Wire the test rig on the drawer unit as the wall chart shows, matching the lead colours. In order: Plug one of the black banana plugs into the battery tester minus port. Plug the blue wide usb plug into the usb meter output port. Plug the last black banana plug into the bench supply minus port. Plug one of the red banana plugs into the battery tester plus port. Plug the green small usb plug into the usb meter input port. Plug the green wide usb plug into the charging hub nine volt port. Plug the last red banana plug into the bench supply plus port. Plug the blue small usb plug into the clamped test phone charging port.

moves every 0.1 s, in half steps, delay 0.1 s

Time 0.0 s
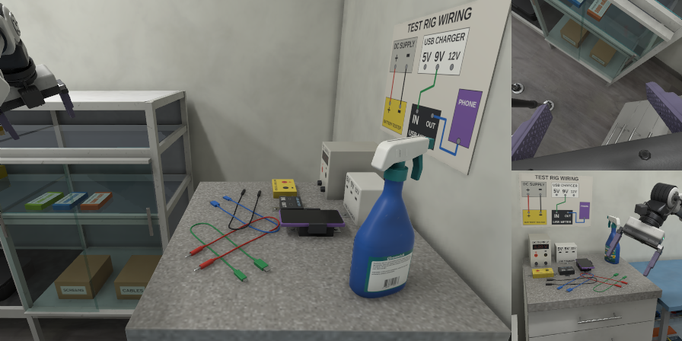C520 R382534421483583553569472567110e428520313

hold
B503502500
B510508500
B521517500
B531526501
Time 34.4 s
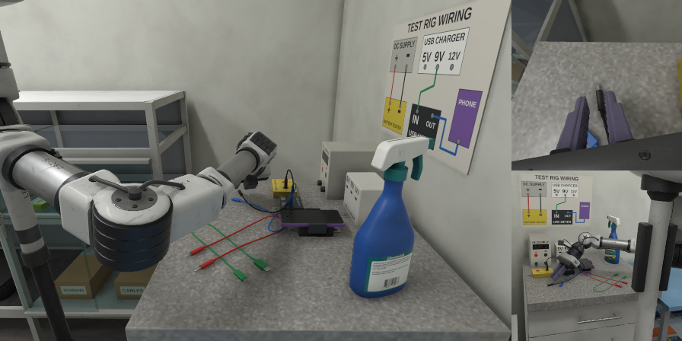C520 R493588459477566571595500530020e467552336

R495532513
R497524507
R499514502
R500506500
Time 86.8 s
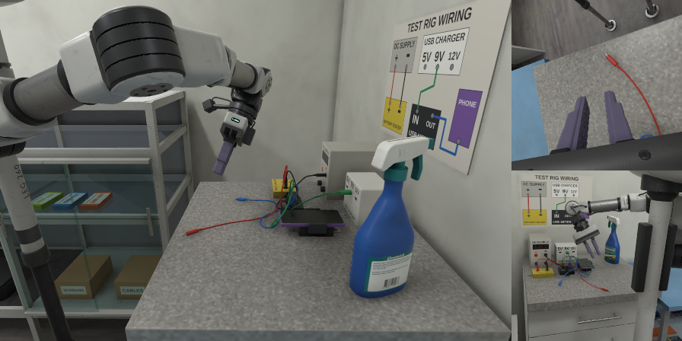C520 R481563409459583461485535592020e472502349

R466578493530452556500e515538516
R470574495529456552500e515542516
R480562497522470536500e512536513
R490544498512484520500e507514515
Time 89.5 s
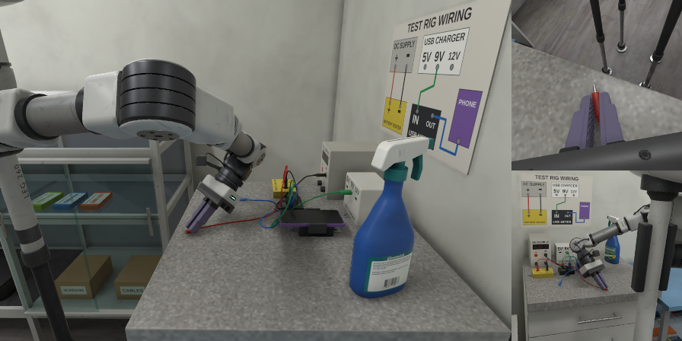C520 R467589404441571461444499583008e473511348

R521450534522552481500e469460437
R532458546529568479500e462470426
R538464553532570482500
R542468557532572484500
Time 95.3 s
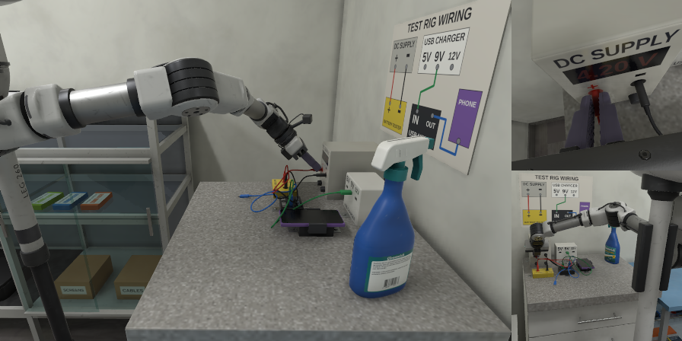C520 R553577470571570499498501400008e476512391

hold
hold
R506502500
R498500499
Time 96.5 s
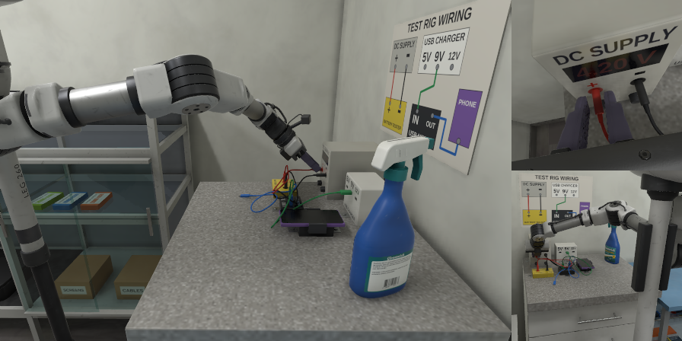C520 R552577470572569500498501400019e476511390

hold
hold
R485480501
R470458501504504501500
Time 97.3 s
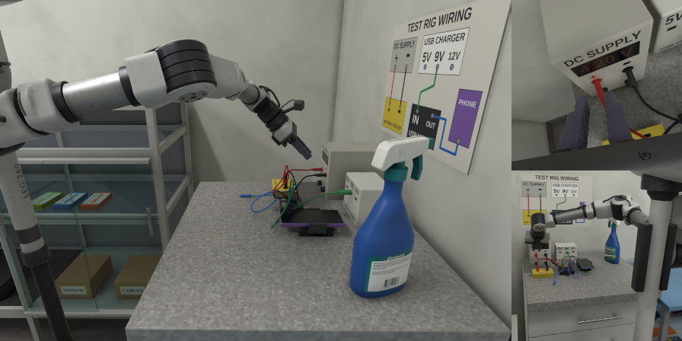C520 R543563469565576501480518404019e475504385

R476428495547554529500
R479428494544556530500
R481428495540558530500
R481428493537560531500e493480506
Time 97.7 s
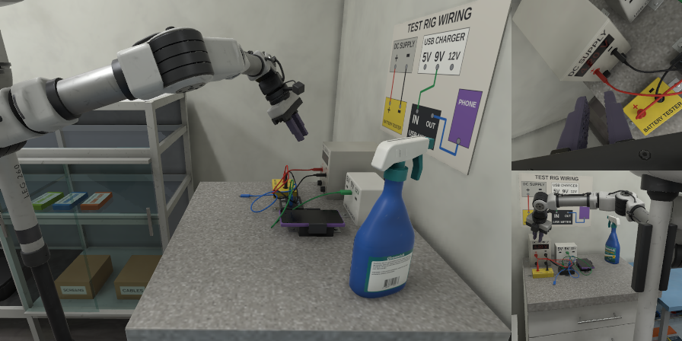C520 R539548468549587504440537429022e474500382

R479428492533560532500e490476509
R478428491531562531500e491476512
R468432488526562532500e493482508
R460440482524564533500e493480497
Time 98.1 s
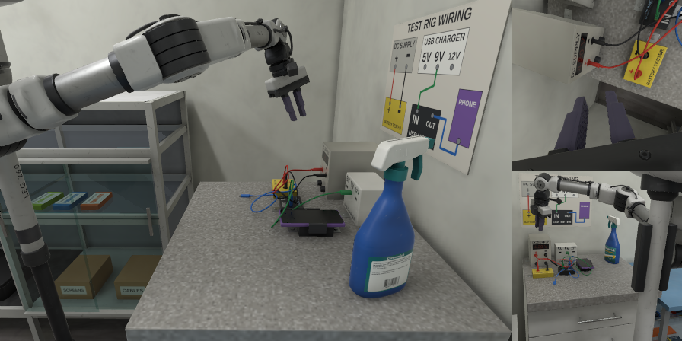C520 R533534466530595508410531470022e473496384

R446462473521564534500e496484477
R437488468517566534500e499494459
R436522465512566535500e504508450
R440544471510566536500e508520452
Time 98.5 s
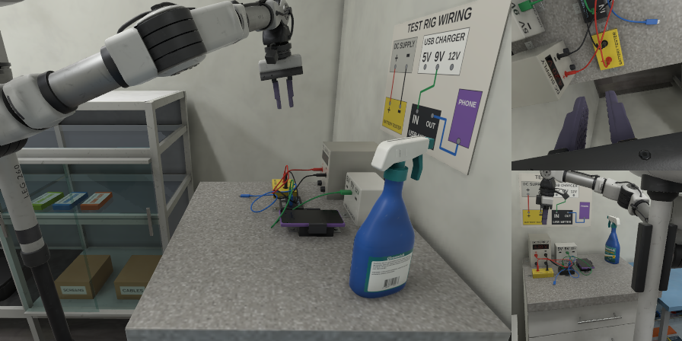C520 R521530460511599511402509517022e472494377

R449562476507568537500e511530459
R460570482505568538500e513536471
R469576486500566539500e513540482
R474578490496566537500
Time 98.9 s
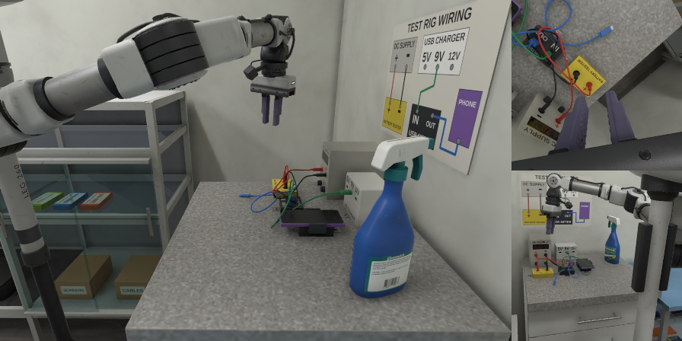C520 R513543456490599513422484560022e475501370

R478578491492566538500
R479576494489564539500
R481576495486564537500e508542501
R479576494481564538500e506536502
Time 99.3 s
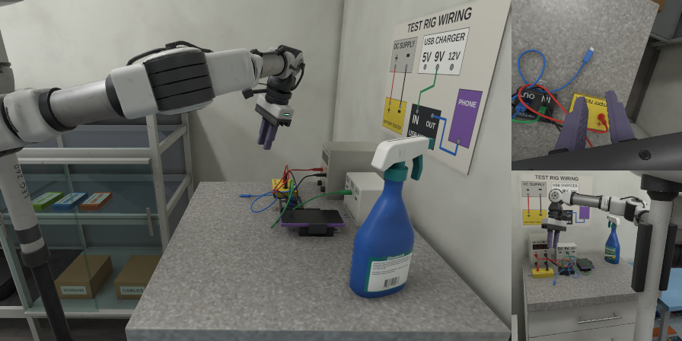C520 R509559455471594515463474589022e477510370

R479574492479562539500
R481574493477560538500
R483574494472558539500
R483572494471554536500
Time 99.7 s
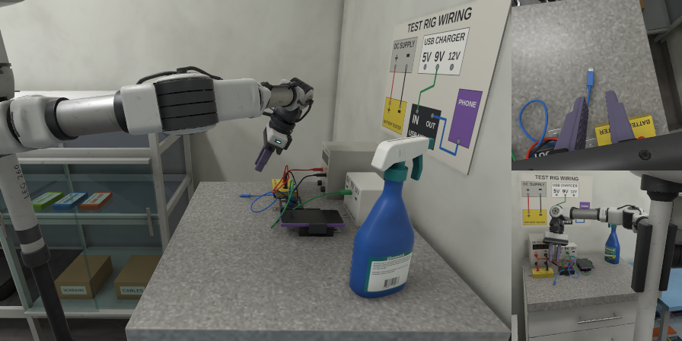C520 R505574453452586516510487599022e478520371

R489558496480538524500e503532510
R494540498489518513500
R498520499497506503500
hold
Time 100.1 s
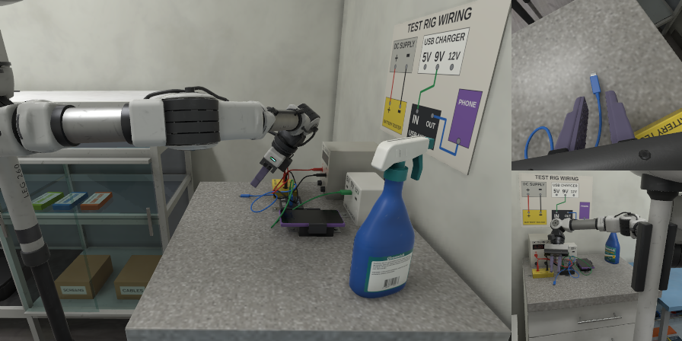C520 R503583453445582517528500596022e479525373

hold
hold
R478514507500498500500
R458532510
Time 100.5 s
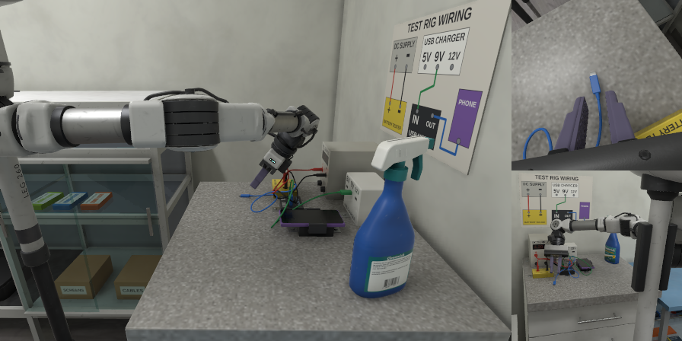C520 R502584453445582517528499596022e479525372

R458540510499498502500
R474534505499498502500
R486530503500498500500
R493526502
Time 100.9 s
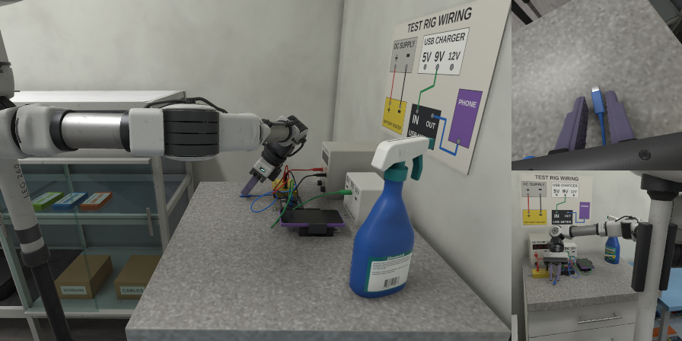C520 R496591455445582516527500596022e479529371

R497516501
R500506500
hold
R500506500500500500478
hold
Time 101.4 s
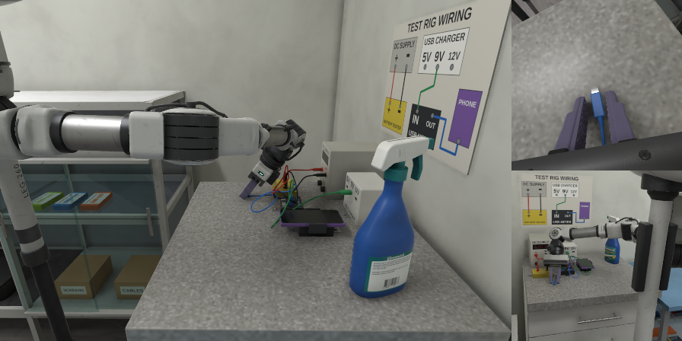C520 R495593455445582516527499596022e479530371

hold
hold
hold
hold
R500480500e501480498
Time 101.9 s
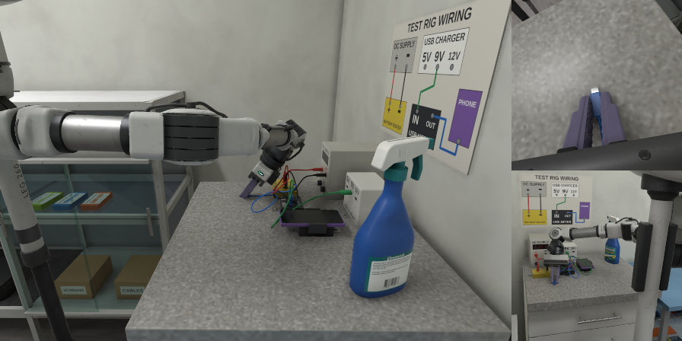C520 R495593454444582516527499596011e479530371

R500456500501496498500
R503446497514478486500
R504454491525458473500
R506462483530444466500e494468459
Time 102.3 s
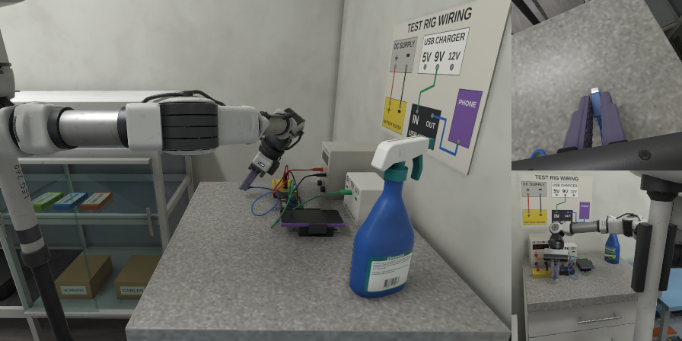C520 R496584454450585516512489599011e478524367

R506466479529440464500e494468459
R506470474524438464500e491470456
R505472470522438465500
R506474468520436465500
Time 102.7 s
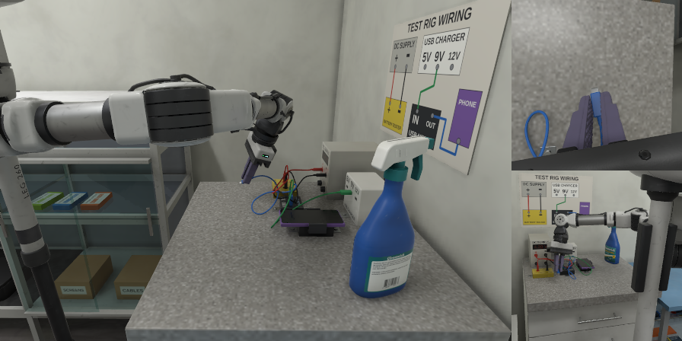C520 R497578449467593514465474590011e477518359

R507478466517436466500
R505482464513434466500e486478454
R504486461509434465500
R505492459507434466500
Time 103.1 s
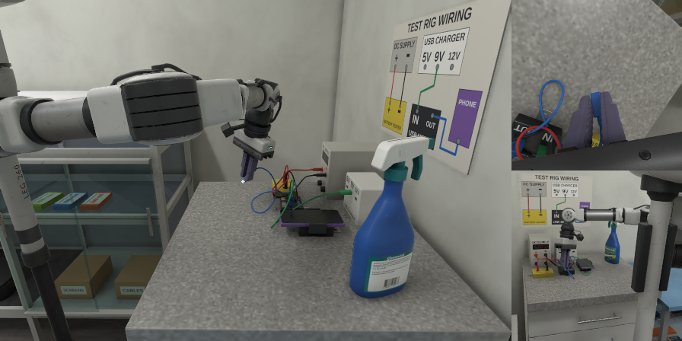C520 R498574441485598513423480561011e474515349

R505494459504434467500
R504498456499432468500e481486454
R504498456496432466500e480484456
R504500456493432467500e479484455
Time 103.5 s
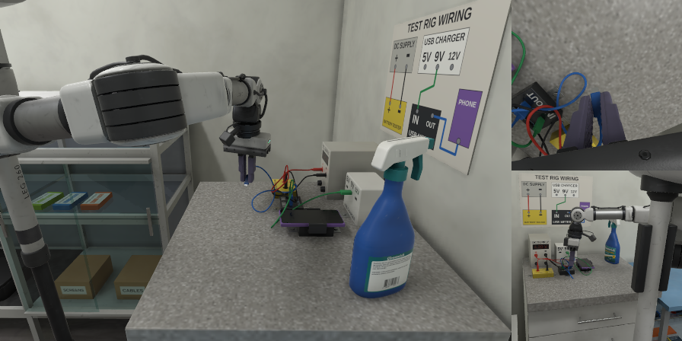C520 R499573432503599510402501518011e471513339

R505502459491432469500e478486457
R506506457487434467500e477486459
R505508459484434468500e476484461
R503510458480434469500e477482465
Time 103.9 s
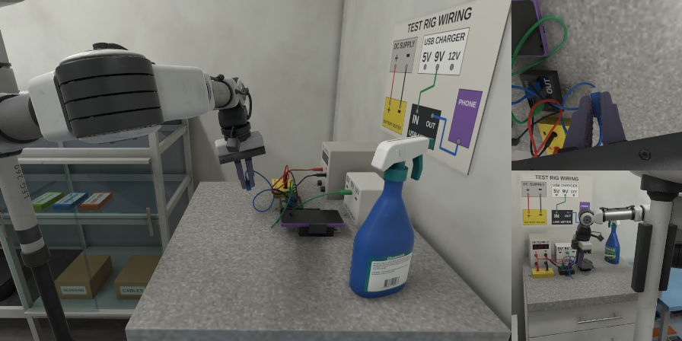C520 R500574424522597508407523470011e466510331

R504512461477434470500e476482467
R504516463475436471500e477480470
R503520465473438470500e479478477
R505522465468438471500
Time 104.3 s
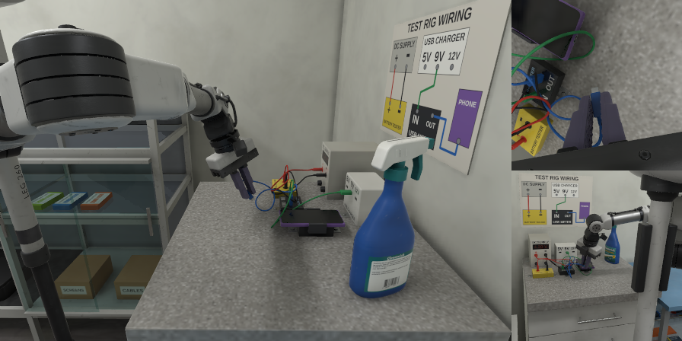C520 R501578416539592505437531429011e461506325

R506524468466440472500
R510526469461442472500
R514526473461444472500
R525522480461446474500e502504501
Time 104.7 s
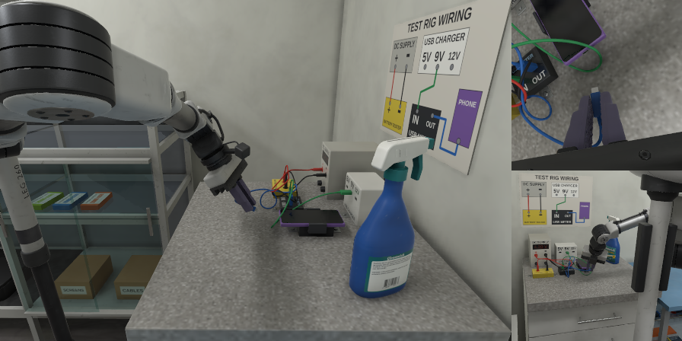C520 R503583410556583502478517404011e459502325

R535518486462454477500e509514505
R540514492475472486500e508510507
R534510496e505500508
R520504499e503502503
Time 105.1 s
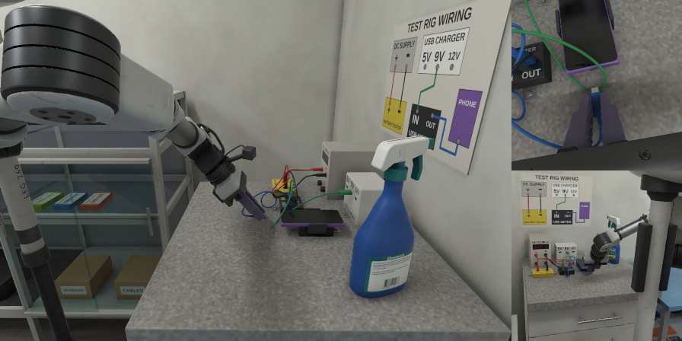C520 R510586408564577501501500400011e461503326

hold
hold
hold
R504498500499500508500
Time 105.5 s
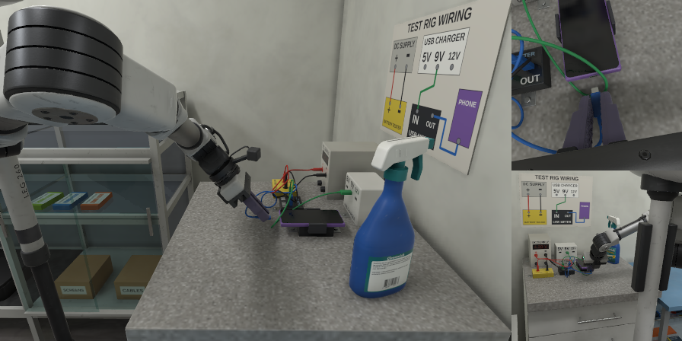C520 R511586408564577501501501400011e461504326

R509498499499500515500
R511498498
R509500499500500504500
R507500498
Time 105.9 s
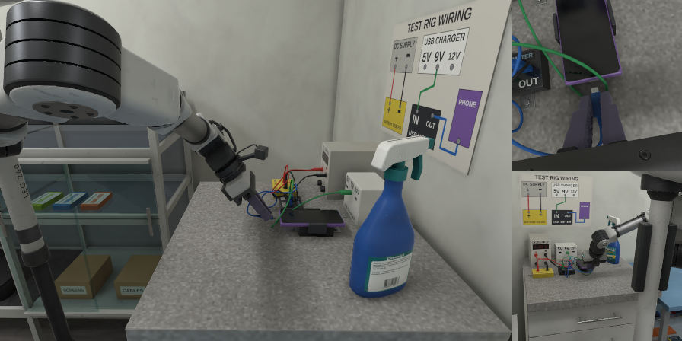C520 R513586407558581500501500400011e461502326

R506500500
R506500500
R506500500
R507500498
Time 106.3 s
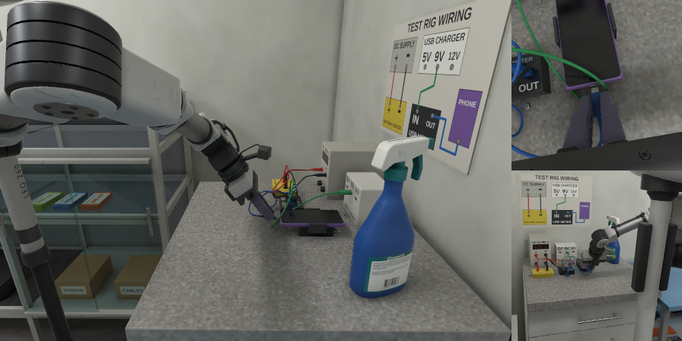C520 R515586407558581500501500400011e461503326

R509500499
R513500501
R515500501
hold
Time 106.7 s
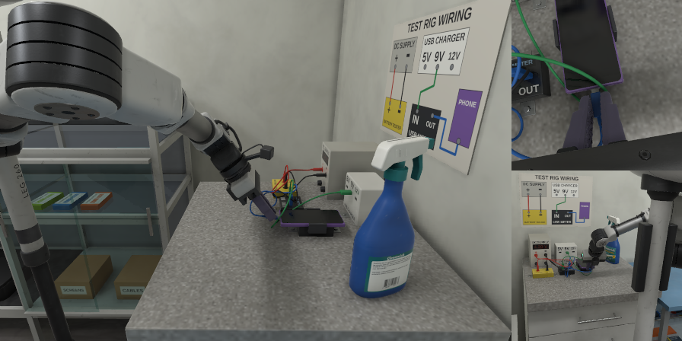C520 R516586407557582500500500400011e461503326

R511500500
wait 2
R517502500
R522504500
R523504500
hold
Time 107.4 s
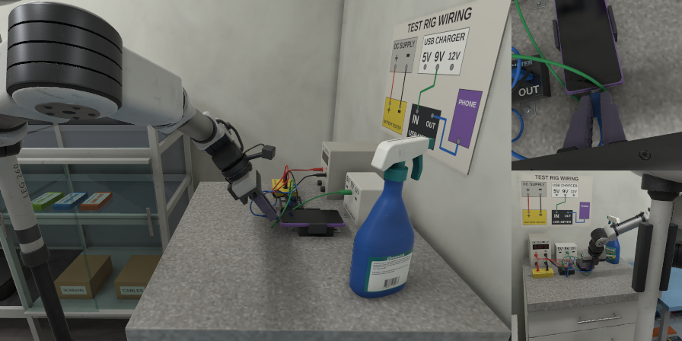C520 R516586407557582500501500400011e461503327

hold
hold
hold
R506502500
R489500500
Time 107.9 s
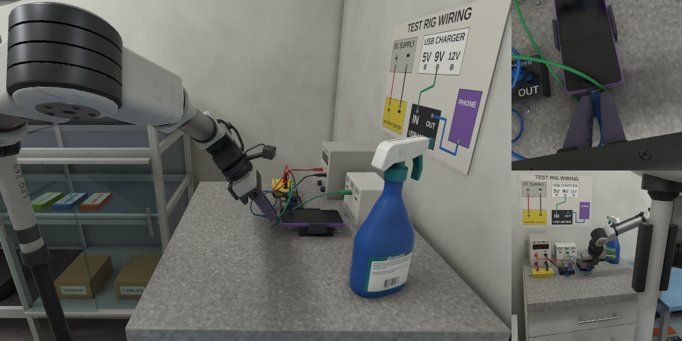C520 R516586407556583500500500400011e461503327

R487502501
R489504502
R498506499
R506504500
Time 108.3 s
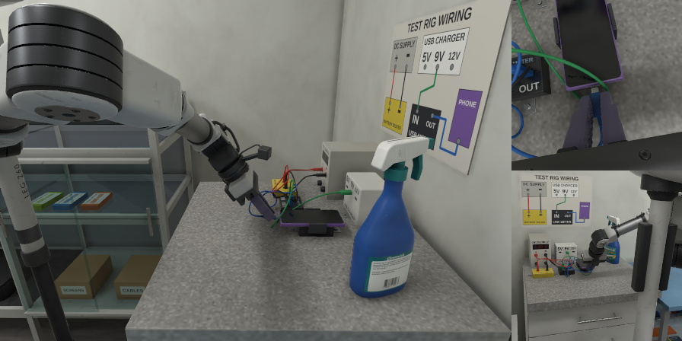C520 R514586408558581501501500400011e461503326

R509502499
R509498499
R511498498
R515498499
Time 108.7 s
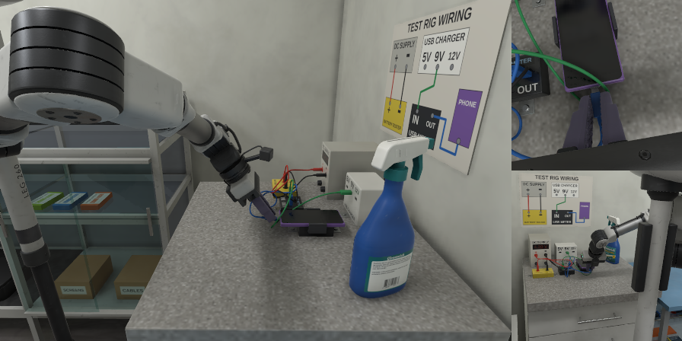C520 R515587408557582501501500400011e461504326

hold
R515500499
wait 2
R504500500
R496498499
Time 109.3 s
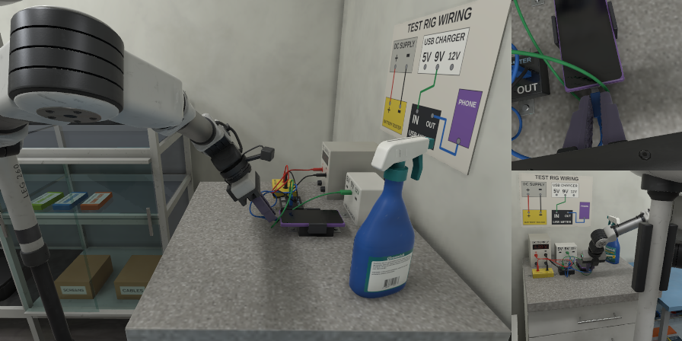C520 R515587408557582500500500400011e461504326

R492494499
R493490497
R500492500
R504496500
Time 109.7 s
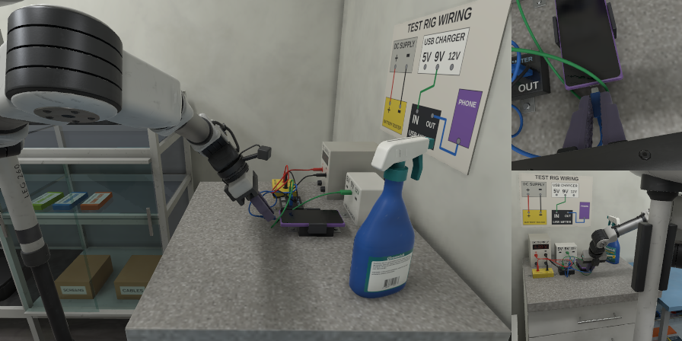C520 R514585407558581500501500400011e461503326

R508500501
R509500499
R511500500
R513500499e500494504
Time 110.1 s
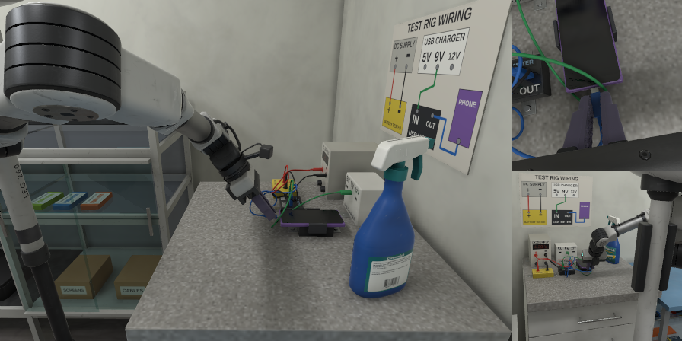C520 R515585407558582500501500400011e461503326

R515500499
hold
hold
R504500501501500498500
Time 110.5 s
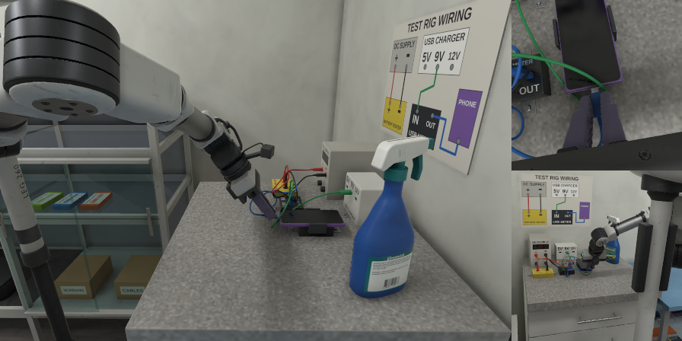C520 R515585407557582500500500400011e461502326

R494500500
R491502501501500487500
R493506502500498478500
R497508501500498472500
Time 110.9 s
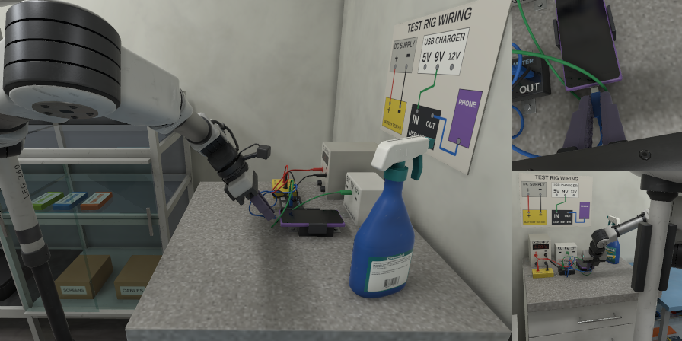C520 R514586407563578501501500400011e461503326

R500508500500500472500
R498504499501500481500
R500502500
R503500499
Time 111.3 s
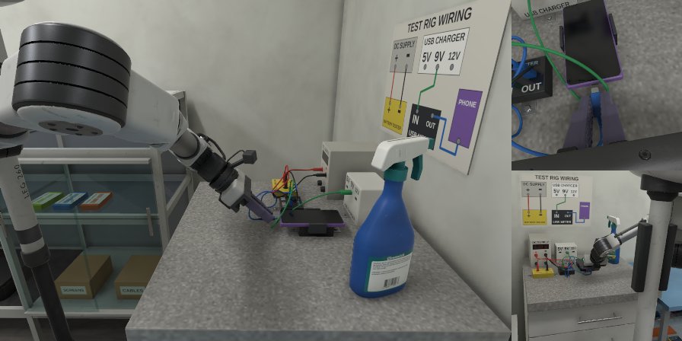C520 R514587407573569501501501400011e462507326

R506500500
R508500501
R509500499
R511500500
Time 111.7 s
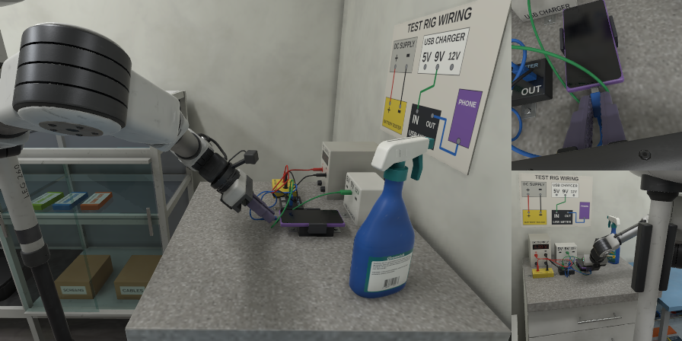C520 R515587407573569501501500400011e462507326

R513500499
hold
hold
R519502501
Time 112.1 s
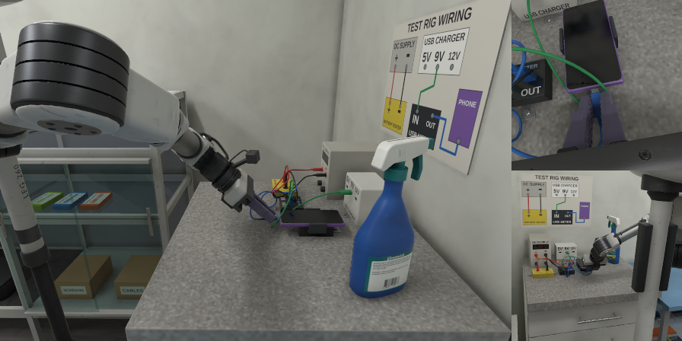C520 R516587407572569501501500400011e462507326

R523504500
hold
R521504502
hold
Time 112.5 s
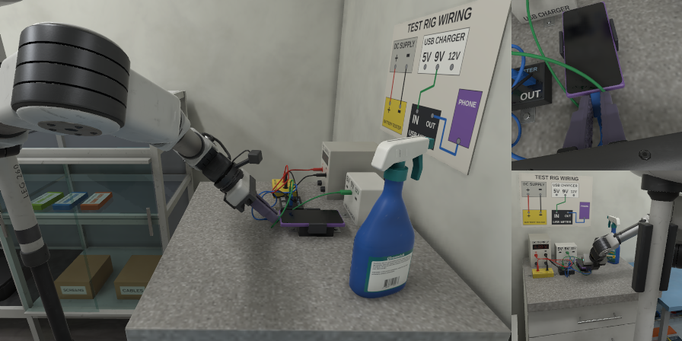C520 R517587407572569501501500400011e462507326

hold
hold
R506502502
R497500501
R496500500
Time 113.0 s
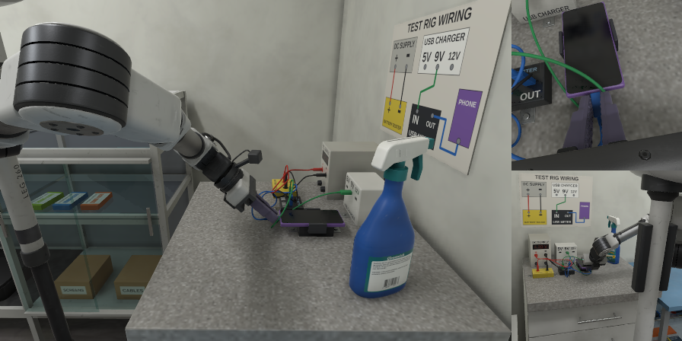C520 R517587407573569501501500400011e462507326

hold
hold
R496500500499500502510
hold
hold
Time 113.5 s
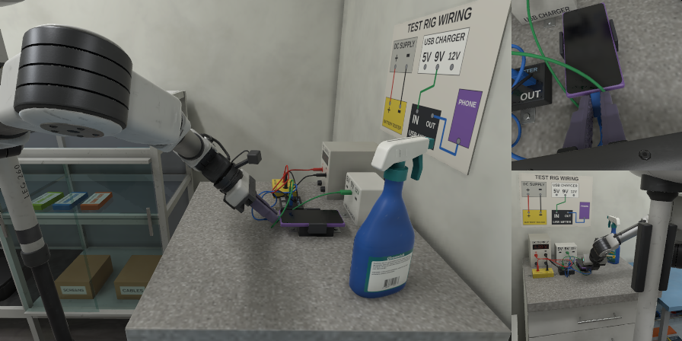C520 R517587407573569501501500400011e462507326

hold
hold
hold
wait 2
R485480501
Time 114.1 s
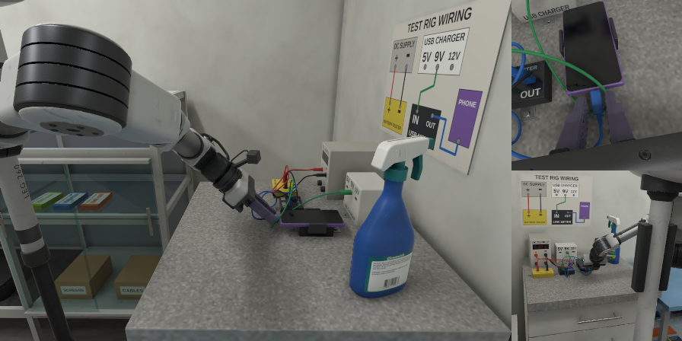C520 R516587407572569501501500400021e462507326

R470456501e485462494
R461430507501496496500e477466483
R465416512500490494500e472478472
R483404523500486494500e477494472
